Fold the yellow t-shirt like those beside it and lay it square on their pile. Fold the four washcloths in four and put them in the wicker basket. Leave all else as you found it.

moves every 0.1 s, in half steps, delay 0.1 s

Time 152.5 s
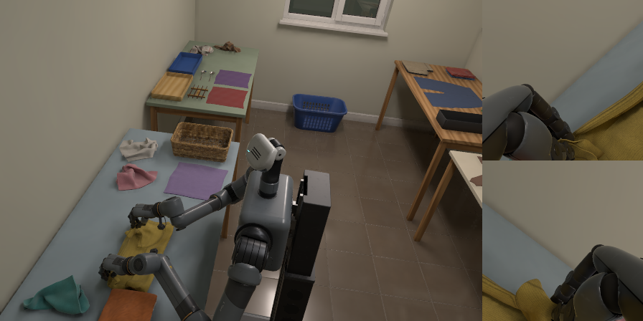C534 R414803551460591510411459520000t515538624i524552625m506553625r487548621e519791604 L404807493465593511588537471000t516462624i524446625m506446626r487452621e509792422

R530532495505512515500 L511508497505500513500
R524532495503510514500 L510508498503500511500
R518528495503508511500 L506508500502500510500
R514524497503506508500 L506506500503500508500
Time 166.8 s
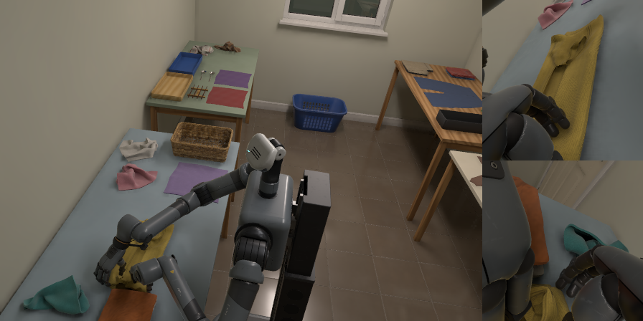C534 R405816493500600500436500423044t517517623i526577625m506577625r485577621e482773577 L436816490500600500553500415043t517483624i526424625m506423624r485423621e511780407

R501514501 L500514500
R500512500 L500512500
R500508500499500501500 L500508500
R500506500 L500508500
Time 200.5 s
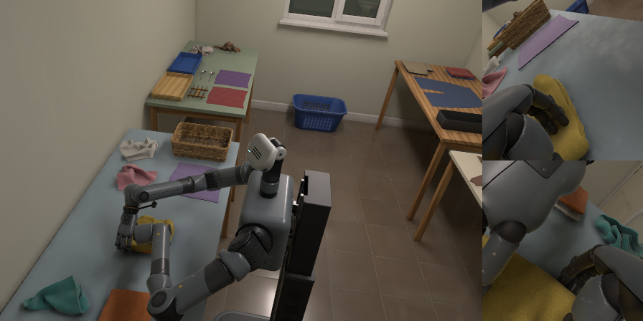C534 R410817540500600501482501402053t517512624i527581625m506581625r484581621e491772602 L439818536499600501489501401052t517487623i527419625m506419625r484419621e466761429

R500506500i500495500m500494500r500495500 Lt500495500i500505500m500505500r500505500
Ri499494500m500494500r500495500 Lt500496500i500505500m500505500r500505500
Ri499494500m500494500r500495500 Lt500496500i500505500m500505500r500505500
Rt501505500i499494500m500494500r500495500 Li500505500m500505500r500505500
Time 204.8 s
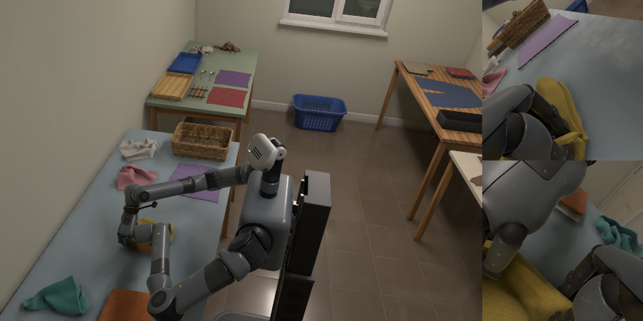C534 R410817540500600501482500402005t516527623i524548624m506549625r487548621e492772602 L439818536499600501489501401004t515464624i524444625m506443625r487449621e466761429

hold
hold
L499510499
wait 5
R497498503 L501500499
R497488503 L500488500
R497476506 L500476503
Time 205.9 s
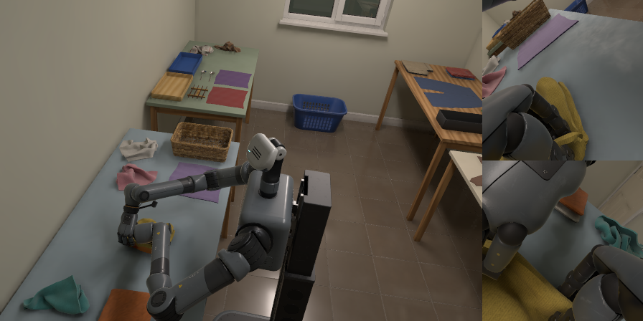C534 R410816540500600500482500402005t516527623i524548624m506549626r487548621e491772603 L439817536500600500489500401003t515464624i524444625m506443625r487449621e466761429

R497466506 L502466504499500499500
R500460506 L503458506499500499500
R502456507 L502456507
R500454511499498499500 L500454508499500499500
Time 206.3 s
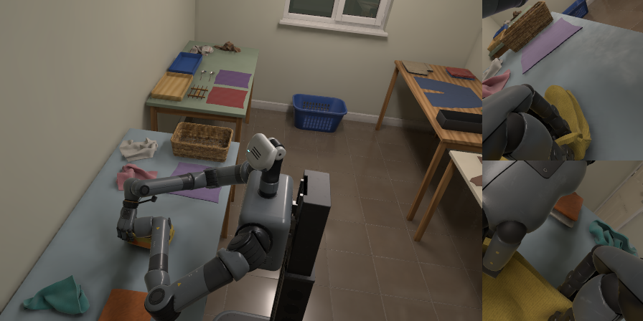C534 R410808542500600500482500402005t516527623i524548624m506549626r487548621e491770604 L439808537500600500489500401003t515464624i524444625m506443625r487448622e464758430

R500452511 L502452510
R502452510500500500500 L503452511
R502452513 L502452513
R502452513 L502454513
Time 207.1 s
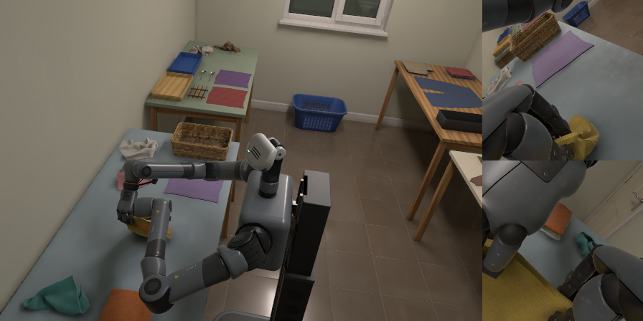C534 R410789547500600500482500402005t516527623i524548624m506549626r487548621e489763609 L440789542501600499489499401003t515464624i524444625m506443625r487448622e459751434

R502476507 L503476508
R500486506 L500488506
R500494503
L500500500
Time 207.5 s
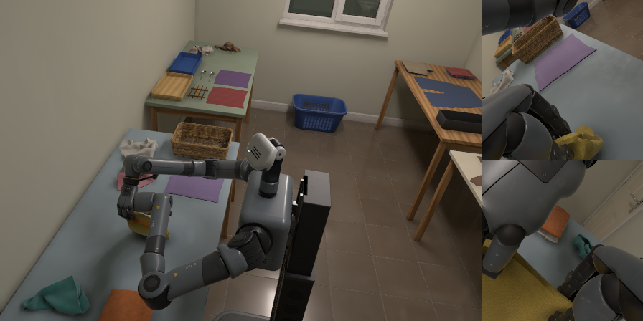C534 R411785548500600500482500402005t516527623i524548624m506549626r487548621e489762609 L440786544501600499489499401003t515464624i524444625m506443625r487448622e459750435

hold
hold
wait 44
R500484500 L501484499
R499468499 L500468497
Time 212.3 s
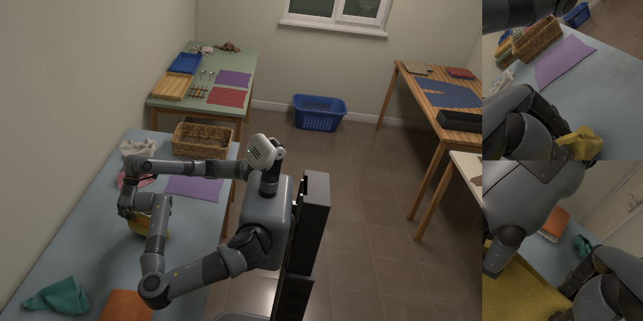C534 R411785548500600500482500402005t516527623i524548624m506549626r487548621e489761609 L440786544501600499489499401003t515464624i524444625m506444625r487448622e459749435

R500454497 L500454497
R501448496 L500448497
R500440494 L501442496501500501500
R498438493 L500438494501502501500e494468495
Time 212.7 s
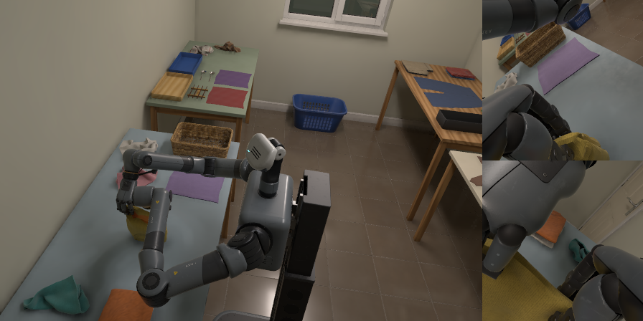C534 R411775547500600500482500402005t516527623i524548624m506549626r487548621e486757609 L440776543501600500489500401003t515464624i524444625m506444625r487448622e457745435

R497436492500502500500 L498436490500504500500
R497438492500504500500 L495436487500506500500
R495442490500506500500 L495442485500506500500
R494446489500508500500 L494448483500506500500
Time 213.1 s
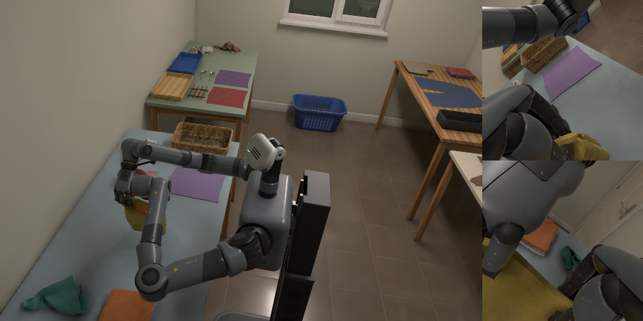C534 R410762546500600500480500402005t516527623i524548624m506549626r487548621e482751608 L439762541500600500486500401003t515464624i524444625m506443625r487448622e456738434

R493454490500508500500 L492456482500506500500
R494466492 L493466485499506499500
R498482496500502500500 L495482490
R500494500 L500494497
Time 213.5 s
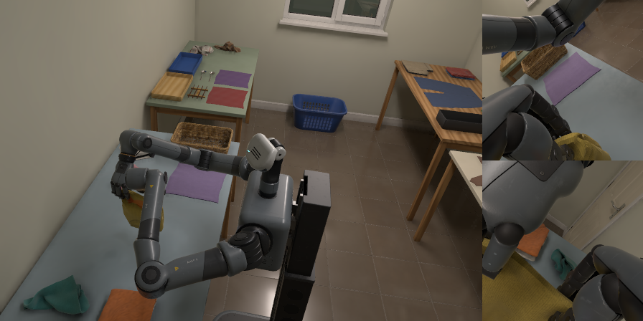C534 R409753543500600500476500403005t516527623i524548624m506549626r487548621e480747606 L438754537500600500482500402003t515464624i524444625m506443625r487448622e456735434

hold
hold
hold
hold
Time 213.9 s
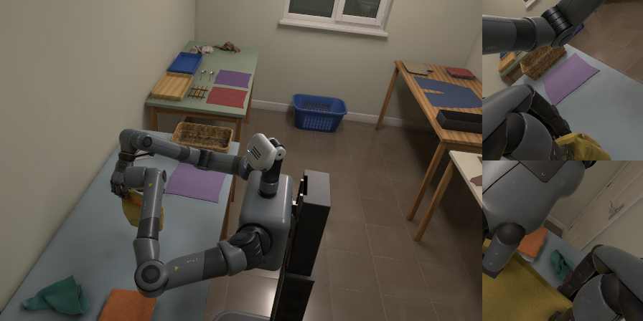C534 R409753544500600500476500403005t516527623i524548624m506549626r487548621e480747606 L438754537500600500482500402003t515464624i524444625m506443625r487448622e456735434

hold
hold
B500500504
B500500515
B500500531
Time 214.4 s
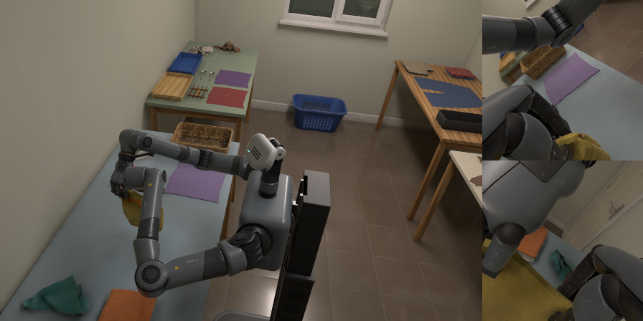C534 R408753542500600500477500403005t516527623i524548624m506549626r487548621e479747605 L438754536500600500483500401003t515464624i524444625m506443625r487448622e457735433

R500498494 B500500547
L498498493 B500500559
R498500493 B500500567
L501500496 B500500571
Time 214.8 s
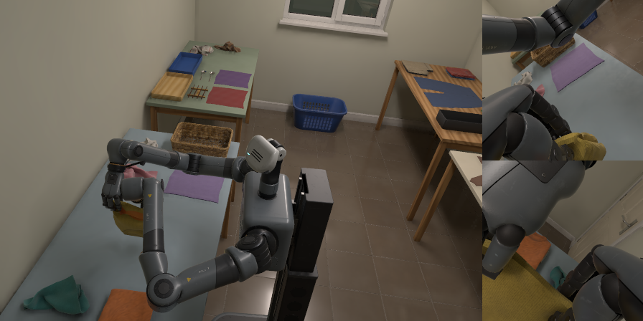C534 R405753517500600500493500400005t516527623i524548624m506549626r487548621e465747592 L435753516500600500499500400003t515464624i524444625m506443625r487448622e471735418

R501498499 B500500572
B500500568
B500500561
B500500550
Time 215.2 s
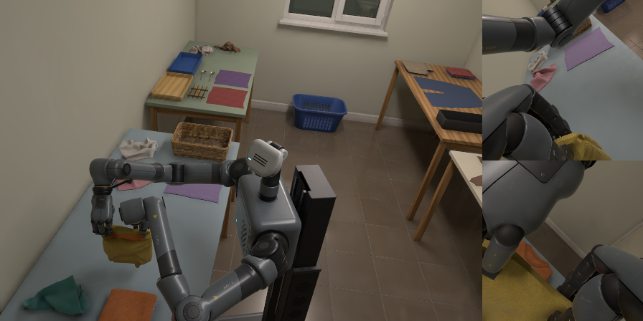C534 R407753487500600500513500401005t517528623i524548624m506549626r487548621e450747572 L437754492500600500520500402003t514464623i524444625m506443625r487448622e492735403

R500500503 L500498503r500503499 B500500536
R500500506 B500500519
R499500507 L500500506
L499500507
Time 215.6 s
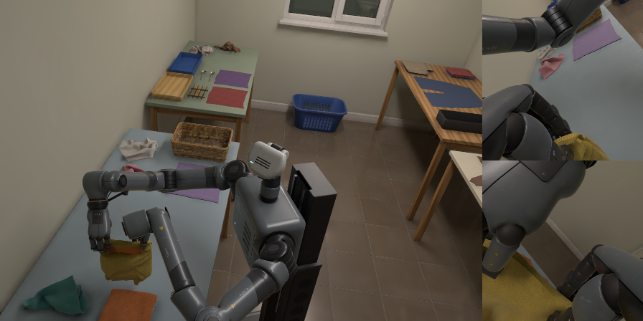C534 R410753477500600500520500402005t517528623i524549624m506549625r487548621e446747564 L438753484500600500527500404003t514464623i524445625m506443625r487449622e500735399

R499500504
hold
hold
hold
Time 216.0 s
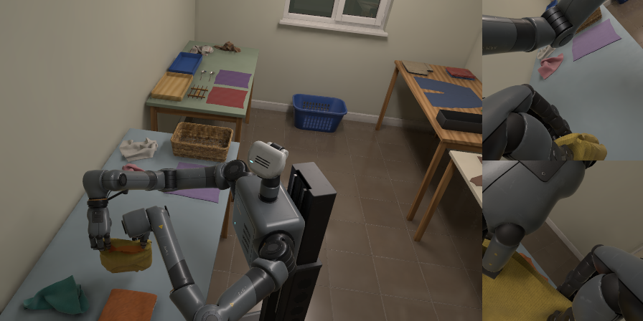C534 R409753478500600500520500402005t517528623i524549624m506549625r487548621e446747565 L438754485500600500526500404003t514464623i524445625m506443625r487449622e499735400

hold
hold
hold
hold
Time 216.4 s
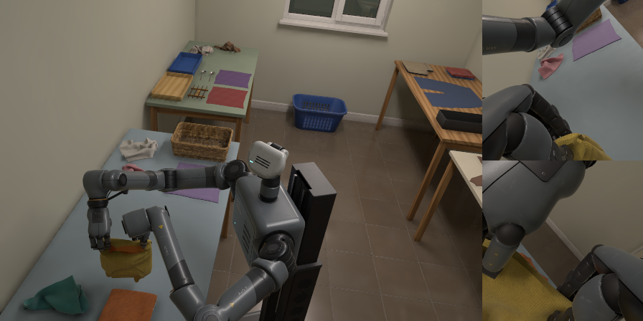C534 R409753478500600500520500402005t517528623i524549624m506549625r487548621e446747565 L438754485500600500526500404003t514464623i524445625m506443625r487449622e499735400

hold
hold
hold
hold
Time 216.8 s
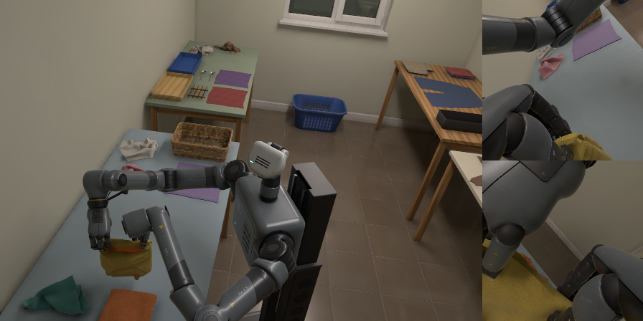C534 R409753478500600500520500402005t517528623i524549624m506549625r487548621e446747565 L438754485500600500526500404003t514464623i524445625m506443625r487449622e499735400

hold
hold
hold
hold
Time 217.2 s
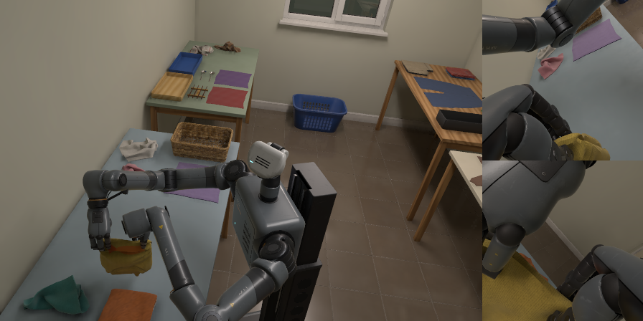C534 R409753478500600500520500402005t517528623i524549624m506549625r487548621e446747565 L438754485500600500526500404003t514464623i524445625m506443625r487449622e499735400

hold
hold
hold
hold
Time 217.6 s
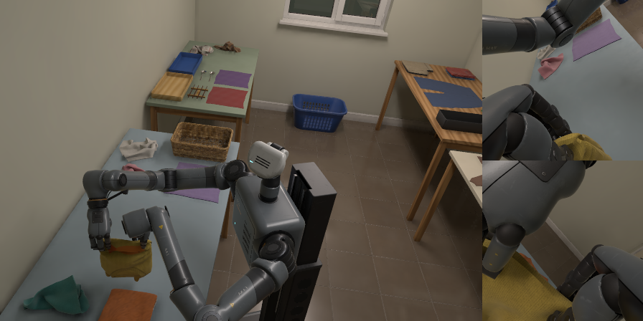C534 R409753478500600500520500402005t517528623i524549624m506549625r487548621e446747565 L438754485500600500526500404003t514464623i524445625m506443625r487449622e499735400

hold
hold
hold
hold
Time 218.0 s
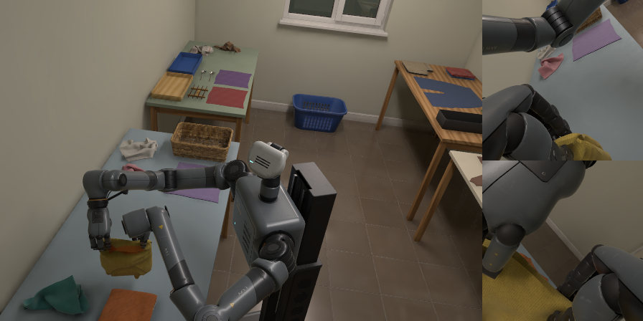C534 R409753478500600500520500402005t517528623i524549624m506549625r487548621e446747565 L438754485500600500526500404003t514464623i524445625m506443625r487449622e499735400

hold
hold
hold
hold
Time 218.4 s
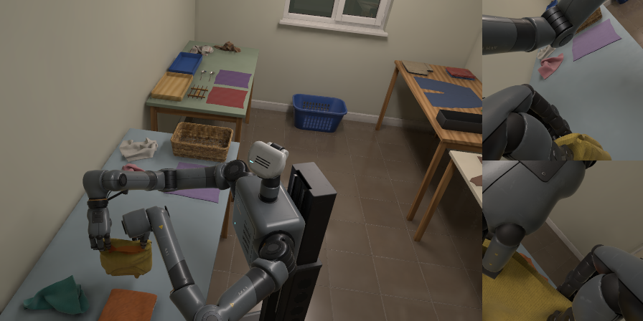C534 R409753478500600500520500402005t517528623i524549624m506549625r487548621e446747565 L438754485500600500526500404003t514464623i524445625m506443625r487449622e499735400

L501500499
R500498492500502500500 L501498490500502500500
R501498482500504500500 L501498479500504500500
R501498476500504500500 L501498470500504500500
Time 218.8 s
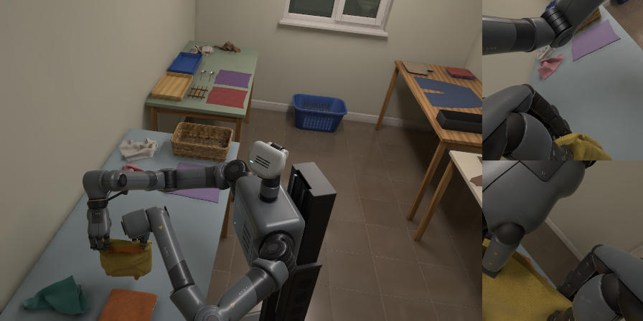C534 R409753476500600500518500402005t517528623i524549624m506549625r487548621e446747564 L438753483500600500525500403003t514464623i524445625m506443625r487449622e500735399

R499496472500504500500 L500498465500504500500
R499496469500506500500 L500498462500506500500
R501498467500508500500 L502498460500508500500
R500498465500508500500 L502498458500508500500
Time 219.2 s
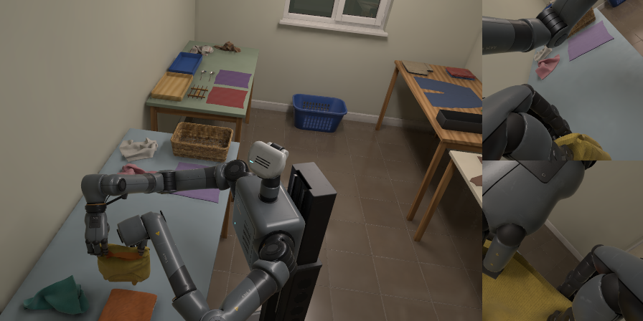C534 R409752469501600500514500401005t517528623i524549624m506549625r487548621e446746559 L438753475500600500520500402003t514464623i524445625m506443625r487449622e503736396

R498496462499508501500 L500498453500506500500
R499498458500508503500 L501500449499508499500
R500500456501508501500 L501498446499508499500
R500498453500508500500 L500498445500508500500
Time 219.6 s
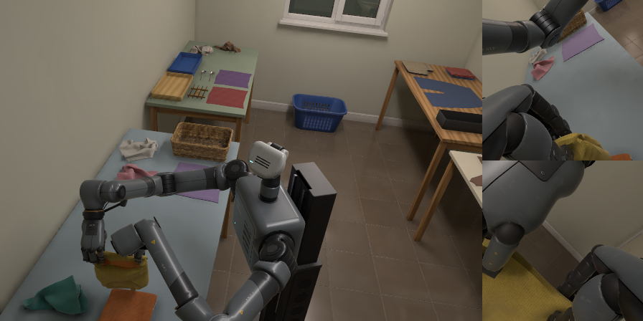C534 R409752460500600500508500400005t517528623i524549624m506549625r487548621e445744553 L438753464500600500515500401003t514464623i524444625m506443625r487449622e507736393

R499500452500510500500 L500498442500510500500
R500498450499510501500 L501500441500510500500
R500498448499510501500 L500500439500510500500e517490488
R498500443500510500500 L500502434499508499500
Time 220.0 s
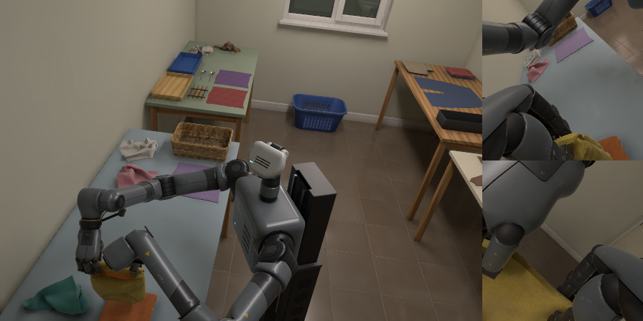C534 R409752450500600500501500400005t516528623i524549624m506549626r487548621e446741544 L438753451500600500508500400003t515464623i524444625m506443625r487449622e511736391

R500502436500508500500 L499500428497508500500
R500504431499508501500 L499504419500508500500
R499506425499508501500 L501506415500508500500
R499508425499508501500 L501510415500508500500
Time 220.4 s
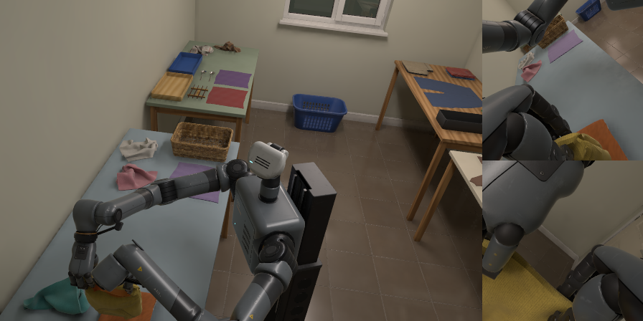C534 R409753435500600500495500400005t516528623i524549624m506549626r487548621e448737532 L438753434500600500502500400003t515464623i524444625m506443625r487449622e515735389

R501510429499508501500 L499512422500508500500
R498514443499508501500 L500514436499508499500
R499520458499508501500 L499518452497506500500
R499534477 L499534475494504500500
